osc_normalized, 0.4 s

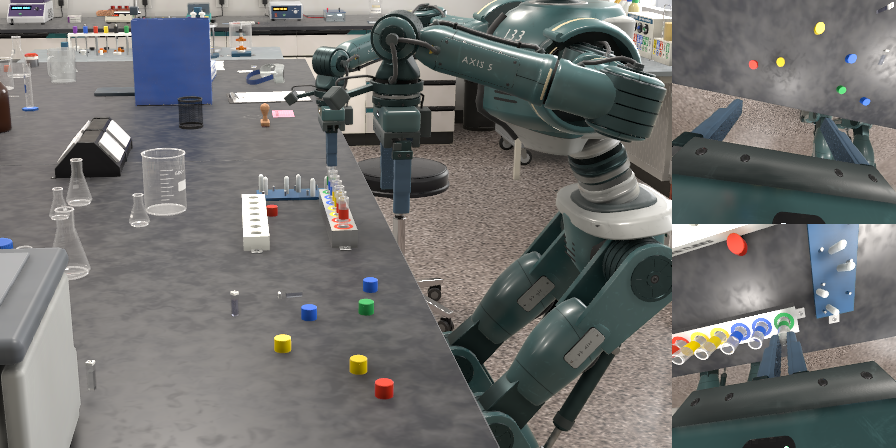R 394 -346 107, -1 0 -100, 0 -100 0, 10. L 387 458 253, 0 -1 -100, -1 -100 1, 110. Base. Camera 600 1770 613, -10 -95 -29, -99 10 0

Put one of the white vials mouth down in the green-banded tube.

[0.000, 0.000, 0.002, 0.003, 0.001, -0.011, 0.60, 0.000, 0.000, 0.000, 0.000, 0.000, 0.000, -1.00, 0.000, 0.000, 0.000]
